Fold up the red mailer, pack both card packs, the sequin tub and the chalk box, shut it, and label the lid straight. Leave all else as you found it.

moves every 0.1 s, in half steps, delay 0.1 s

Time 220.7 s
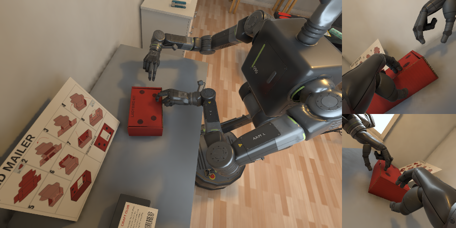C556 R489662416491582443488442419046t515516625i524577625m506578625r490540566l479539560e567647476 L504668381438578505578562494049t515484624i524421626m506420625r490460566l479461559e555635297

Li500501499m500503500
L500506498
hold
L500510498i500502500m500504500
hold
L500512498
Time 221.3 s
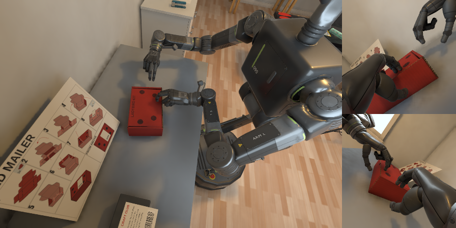C556 R489662416491582443488442419046t515516625i524577625m506578625r490540566l479539560e567647476 L504668381438578505578563494048t515484624i524422625m506420625r490460566l479461559e555635298

Lm500505501
Lm500506501
hold
hold
Lm500507500
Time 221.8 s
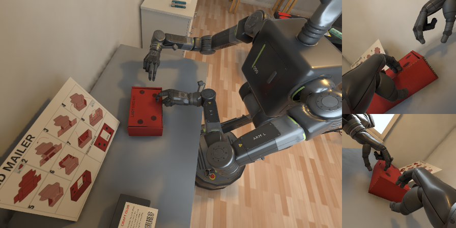C556 R489662416491582443488442419046t515516625i524577625m506578625r490540566l479539560e567647476 L504668381437578505577563494048t515484624i524422625m506420625r490460566l479461559e555635298

Li500502500
L498508498i500502501m500508500
L498500498
L500496498m500508500
L500494498
L502492498
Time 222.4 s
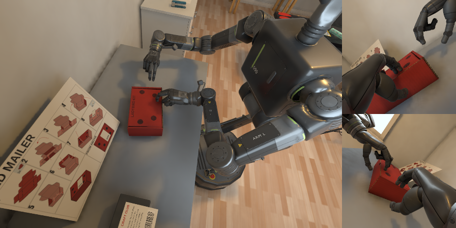C556 R488663416491582443487442419046t515516625i524577625m506578625r490540566l479539560e567647476 L503667381438578505578562494046t515484624i524424626m506423626r490460566l479461559e555635298

L502488498i500499499
L502482498e492488499
L502476498m500499499e490486500
L502468500i500499500m500495500e488484500
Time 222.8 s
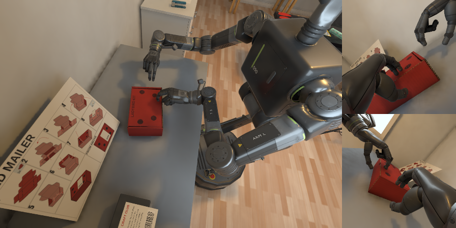C556 R488663416491582443488442419046t515516625i524577625m506578625r490540566l479539560e567647476 L503665381439579505579561494044t515484624i524423625m506428625r490460566l479461559e554634297

L502462500m500495500
L500462500m500496500
hold
L502492498
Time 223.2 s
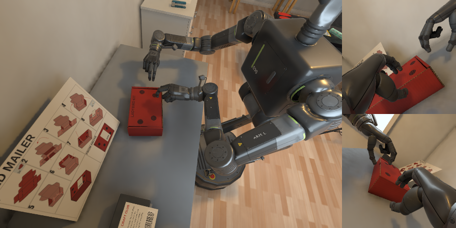C556 R488662416491582443488442419046t515516625i524577625m506578625r490540566l479539560e567647476 L503659381439579505579561494047t515484624i524423625m506423625r490460566l479461559e552631297

hold
hold
L506496454499500506500t500494500i500505500m500505500
L511496409498498511500t500489500i500510500m500511500e526486418
L513498378496496515500t501493500i500503500m500503500e540478394
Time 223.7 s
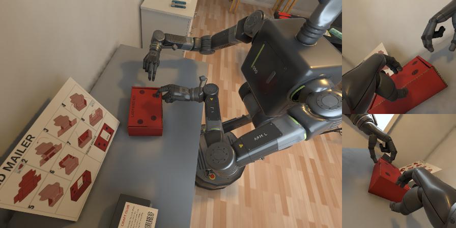C556 R488663417491582443487442419046t515516625i524577625m506578625r490540566l479539560e567647476 L504658376437578505577563493041t515482624i524425625m506425625r490460566l479461559e553631295

L514498380497498517500t501500500i500501500m500501500e547476398
R502498500 L514498380495498519500t500498500i500503500m500503500e556476403
L512498382496496521500t500491498i499506499m500506499r500500499l500500499e561476406
L512498382496496523500t499499500i500501500m500501500r500500501l501500500e566474413
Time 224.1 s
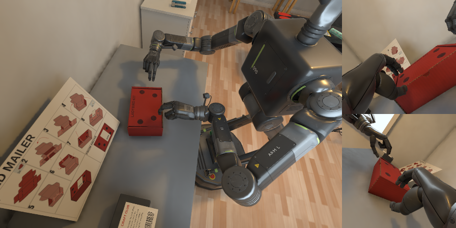C556 R488663416491582443488442419046t515516625i524577625m506578625r490540566l479539560e567647476 L506658353429570502570571493031t515476624i524431625m506430625r490460566l479461559e562626275

L514500382496496523500t500498500i500501500m500501500e573474418
L514500380496496523500t501490498i500506499m500505499r500500498l500500499e576470424
L514498380496496523500t500499500i500501500m500501500r499500500l500500501e576466432
L512498380496496521500t500492498i500504499m500505499r500500498l500500499e575464440
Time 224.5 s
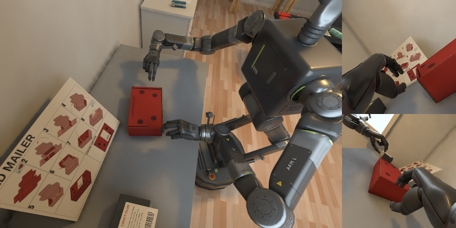C556 R488662416491582443488442419046t515516625i524577625m506578625r490540566l479539560e567647476 L507657330419558498558581493018t516468623i523436625m506435624r490460565l479461559e575621258

L510498381495496519500t499507502i500497501m500498501r500500501l500500501e574464449
L510498383497496517500m500498501r500500501e571464455
L510498381498498513500e570458459
L510496383499498508500e569456464
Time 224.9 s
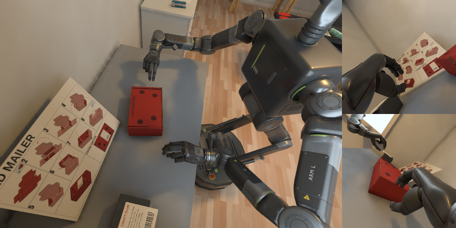C556 R488662416491582443488442419046t515516625i524577625m506578625r490540566l479539560e567647476 L509657307412548495548587492024t515473624i523433625m506433625r490460566l479461559e589614248

L510496381e569452468
L510498381e567458474
L510500381e561460479
L510508383e551472487
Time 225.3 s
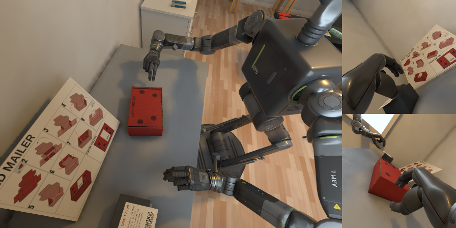C556 R489662416491582443488442419046t515516625i524577625m506578625r490540566l479539560e567647476 L511656284411546494546588492026t515474625i523433625m506433625r490460566l479461560e603605242

L508518385e535480492
L507530389e518492497
L503534398
L490528419
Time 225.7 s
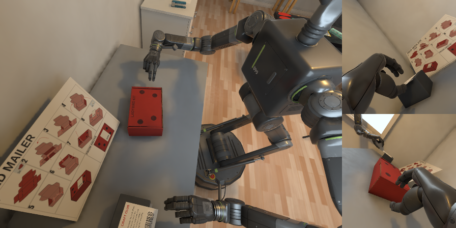C556 R489662416491582443488442419046t515516625i524577625m506578625r490540566l479539560e567647476 L512660262411546494546588492026t515474625i523433625m506433625r490460566l479461560e610601240

L480522443
L481510473
hold
hold
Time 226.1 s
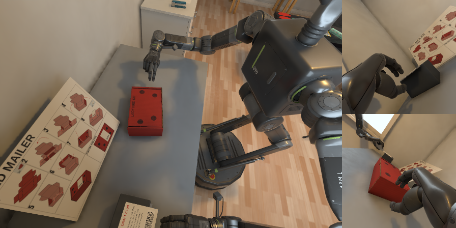C556 R488662416491582443488442419046t515516625i524577625m506578625r490540566l479539560e567647476 L509665251411546494546588492026t515474625i523433625m506433625r490460566l479461560e608603240

hold
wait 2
L498498502
hold
hold
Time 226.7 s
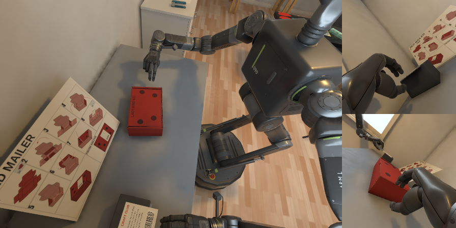C556 R488662416491582443488442419046t515516625i524577625m506578625r490540566l479539560e567647476 L509665252411546494546588492026t515474625i523433625m506433625r490460566l479461560e608603240

L500498502
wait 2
L483498505
L465498506
L453498508498502500500
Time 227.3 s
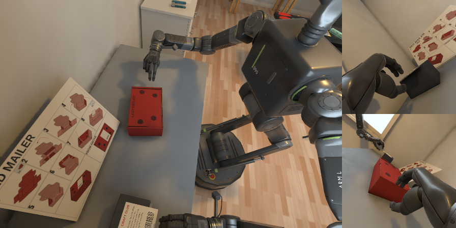C556 R489662416491582443488442419046t515516625i524577625m506578625r490540566l479539560e567647476 L507665252411546494546588492026t515474625i523433625m506433625r490460566l479461560e607603240

L457500508
L471498507
hold
hold
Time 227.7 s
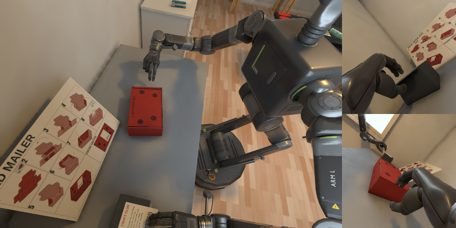C556 R488663416491582443488442419046t515516625i524577625m506578625r490540566l479539560e567647476 L500665253411546495546588491026t515474625i523433625m506433625r490460566l479461560e602605242

Lt500495500i500503500m500503500
Lt500493500i500505500m500505500
Lt500493500i500505500m500505500
Lt500494500i500505500m500505500
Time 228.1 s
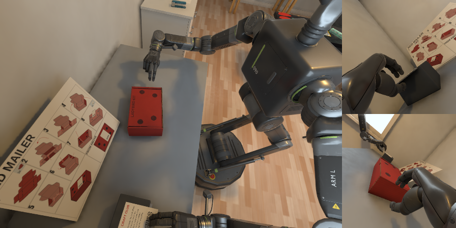C556 R488662416491582443488442419046t515516625i524577625m506578625r490540566l479539560e567647476 L500665253411546494546588491017t515469625i523437625m506437625r490460566l479461560e602605242

Lt500494500i500505500m500505500
Lt500494500i500505500m500505500
Lt500494500i500506500m500505500
Lt500494500i500506500m500505500
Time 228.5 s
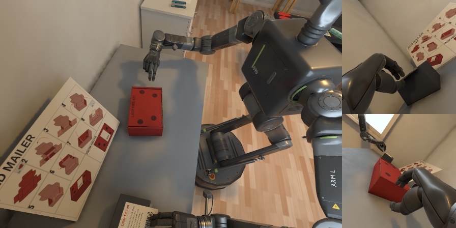C556 R488662416491582443488442419046t515516625i524577625m506578625r490540566l479539560e567647476 L500665253411546494546588491004t515462625i524443626m506443626r490460566l479461560e602605242

Lm500506500
Lt500496498i500503499m500501499
Lt501491497i499505498m500502498r500500498l500500498
L498494500t501491496r500500497
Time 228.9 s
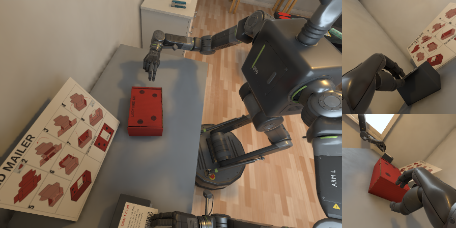C556 R489662416491582443488442419046t515516625i524577625m506578625r490540566l479539560e567647476 L500664253411545494546588491000t515460625i524444626m506446626r490460566l479461560e602605242

L496486503t501492497r500500497l501500497
L494478503r500500497
L492472503r500500497l501499498
L492464503t501494498r500500497l500500498
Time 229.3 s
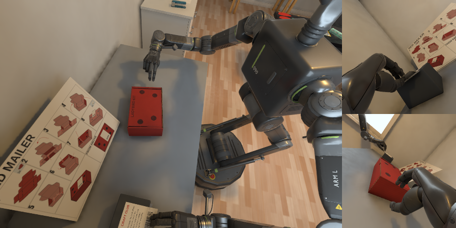C556 R488662416491582443488442419046t515516625i524577625m506578625r490540566l479539560e567647476 L499662253411546494546588491000t515458624i524446626m507446625r490460562l479461556e602604241

L490454504m499503499l500500498
L494444503
L494436503r500499498l500499498
L500426500
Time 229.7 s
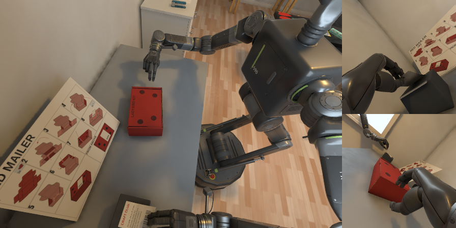C556 R488662416491582443488442419046t515516625i524577625m506578625r490540566l479539560e567647476 L497652254411546494546588491000t515458624i524446626m506446625r490460559l479460554e607600240

L502424500
L504448501
hold
hold
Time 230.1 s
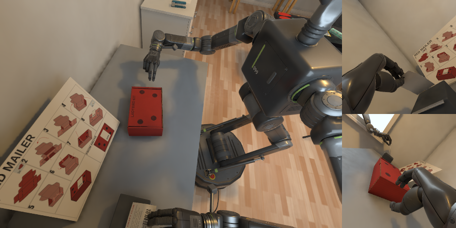C556 R489662416491582443488442419046t515516625i524577625m506578625r490540566l479539560e567647476 L498642254411546494546588491000t515458624i524446626m506446625r490459558l478459553e612596239

L500498500
hold
R495490495508500499500 L499484518
R487472486520498499500 L497462553500498500500e500486498
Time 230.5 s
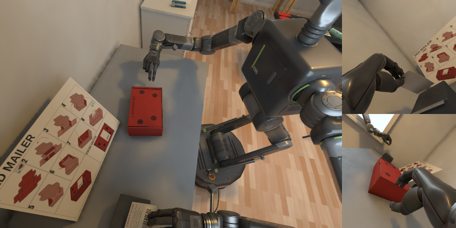C556 R488662416491582443487443419046t515516625i524577625m506578625r490540566l479539560e567647476 L498642254411546494546588491000t515458624i524446626m506446625r490459558l478459553e612596239

R478462479532496498500 L493454588
R476468476538494497500 L491472613498496500500
R476478476542494495500 L489492626498494498500t501495499m500503498r500499500
R476486476542494495500 L488502630498492498500
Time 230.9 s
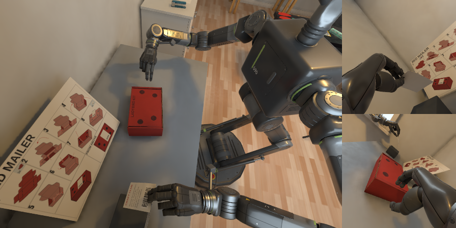C556 R485657413494592462489461409046t515516625i524577625m506578625r490540566l479539560e559641476 L496635271411546492546588491000t515458624i524446626m506446625r490459558l478459553e610595239

R476488476540496497500 L488500628498492500500
R477490474540496497500 L490502628498492500500e404534531
R475490472540496497500 L492498627498492500500e396536542
R473490470540494495500 L492498629498490500500e390540554
